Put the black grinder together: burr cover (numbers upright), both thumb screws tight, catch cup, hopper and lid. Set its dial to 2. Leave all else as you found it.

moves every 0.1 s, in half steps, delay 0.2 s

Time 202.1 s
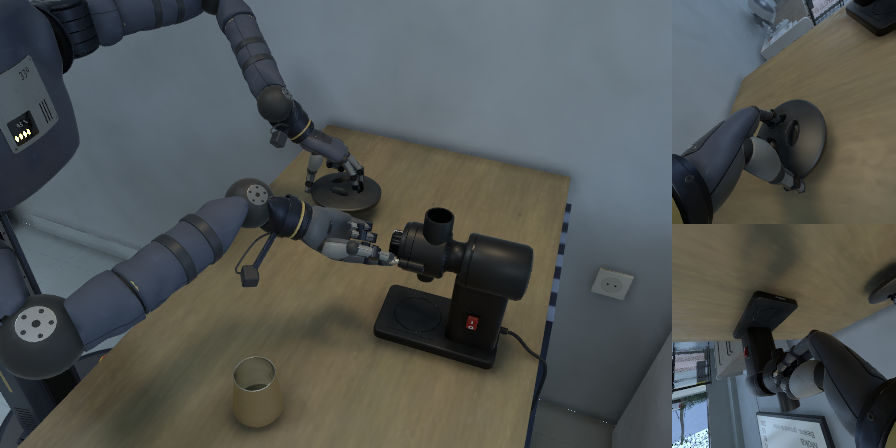C538 R520635405593500464524575562000t514535624i516556626m506544565r491541557l479540552e417620352 L500665497508600499401508507088t514508624i524405625m506403626r490458556l478458551e435581561

R498502500500498500500t503509498i501492498m500501499r500501499
R498502500502498500500t501503499i500497499r501500500
R498502500498500500500t500499500i500501500m500499501r500499501l500499501
R500502502466500512500t501498500i500502500
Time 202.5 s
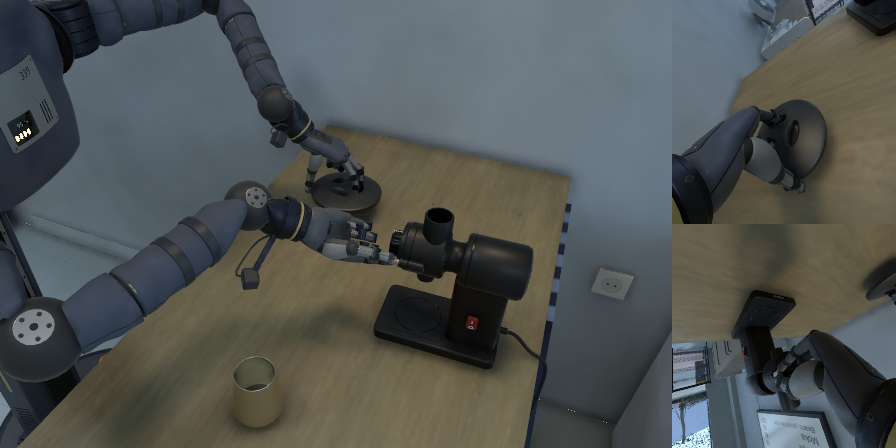C538 R520636405593500464524574563001t514535624i516556625m506545563r490542556l478541551e416620352 L500665497508600499401508507088t514508624i524405625m506403626r490458556l478458551e436581561

R500500502432500526500t501498500i500504500
R500498502415500534500t500498500
R500500502411500534500
R500498502413502534500
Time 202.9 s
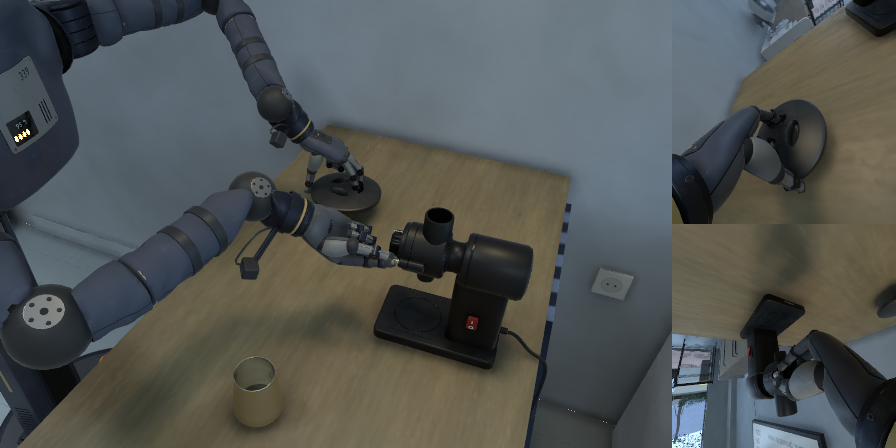C538 R520636404594500465517589543004t514532624i516558626m507544564r490541557l478540552e421615355 L500665496508600499401508507088t514508624i524405625m506403626r490458556l478458551e436581561

R500498500413502534500i499502500m500500502r500500502l501500501
R500498500411502536500t501501500m500501503r500500503
R500498500411502536500t501500500m500500504r500500504l500500502
R498498500413500534500r500500504l500499505
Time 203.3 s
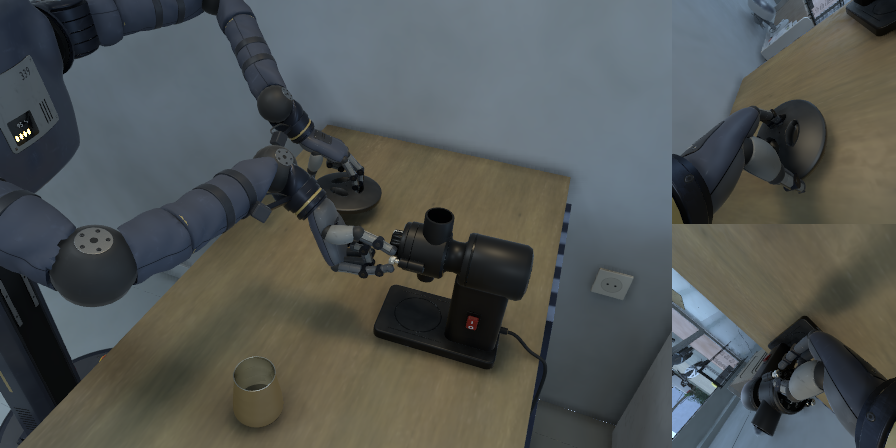C538 R520636405594499465493597479007t513531624i516561626m507544564r490541558l478540552e431604369 L500665497508600499401508507088t514508624i524405625m506403626r490458556l478458551e436581561

R498498500418500531500t501500500m500498505r500500504
R500498500449502519500l500500503
Rm500499504r500500502l501500502
Rr500500502
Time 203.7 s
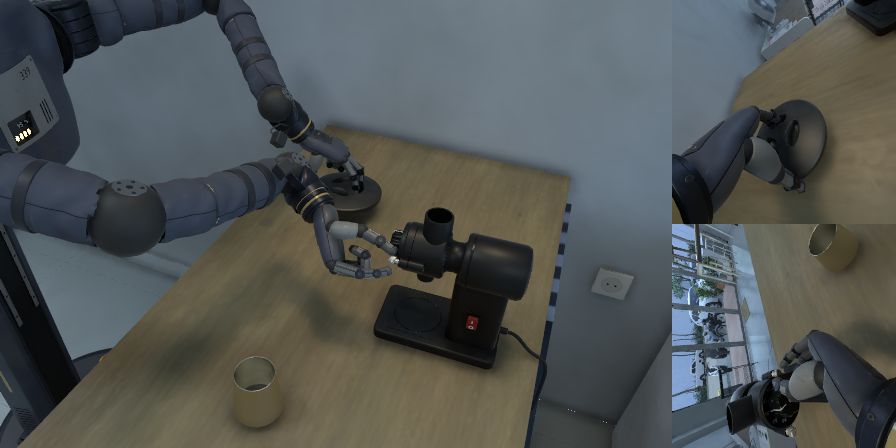C538 R520636404594500465472560425007t515531624i515563626m507543569r490541563l478539557e436601385 L500665497508600499401508507088t514508624i524405625m506403626r490458556l478458551e436581561

Rt498499500m500501502
R500500500500500500500l500500501
hold
R500500500498500500500t499504500i501494500m499501501
R500498498496500503500
